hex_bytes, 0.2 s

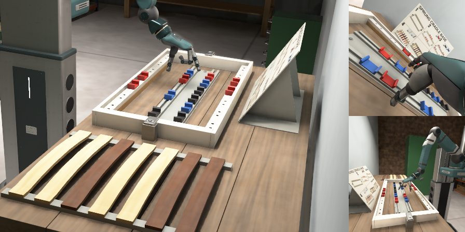R 77 576 1763, 15 99 -8, 94 -17 -29, 71, tips 15 -12 123, 15 105 123, 6 44 74. Base. Camera 649, 3 40 92, 100 -7 0

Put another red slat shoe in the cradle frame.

7FC7F28418837FB7FC7438008B68077FF7307F2800800800800800800
